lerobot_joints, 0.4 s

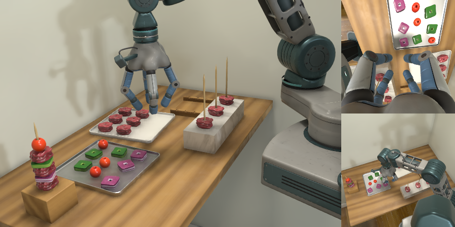R joints 29 -87 23 85 1 73 91, 428 269 156, 0 -1 -100, 83 -55 0, 47, tips 0 -33 158, 32 0 157, 0 33 158, -32 0 157. Torso joints 509. Base. Camera -252 828 507, 68 -62 -40, -69 -72 -5
{"j1.pos": 29.3, "j2.pos": -87.1, "j3.pos": 22.8, "j4.pos": 84.9, "j5.pos": 0.8, "j6.pos": 72.9, "j7.pos": 90.7, "grip.pos": 29, "thumb_x.pos": 0.0, "thumb_y.pos": -33.4, "thumb_z.pos": 158.0, "index_x.pos": 32.5, "index_y.pos": 0.0, "index_z.pos": 157.3, "middle_x.pos": 0.0, "middle_y.pos": 32.9, "middle_z.pos": 157.8, "ring_x.pos": -32.5, "ring_y.pos": 0.0, "ring_z.pos": 157.5, "t1.pos": 509.0, "forward.pos": 0.0, "left.pos": 0.0, "turn_left.pos": 0.0}

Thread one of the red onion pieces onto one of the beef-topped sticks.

{"j1.pos": 23.1, "j2.pos": -85.4, "j3.pos": 37.4, "j4.pos": 74.9, "j5.pos": 0.5, "j6.pos": 67.7, "j7.pos": 93.4, "grip.pos": 29, "thumb_x.pos": 0.0, "thumb_y.pos": -34.0, "thumb_z.pos": 157.9, "index_x.pos": 32.9, "index_y.pos": 0.0, "index_z.pos": 157.3, "middle_x.pos": 0.0, "middle_y.pos": 32.8, "middle_z.pos": 157.9, "ring_x.pos": -32.9, "ring_y.pos": 0.0, "ring_z.pos": 157.4, "t1.pos": 511.9, "forward.pos": 0.2, "left.pos": 0.0, "turn_left.pos": 0.0}
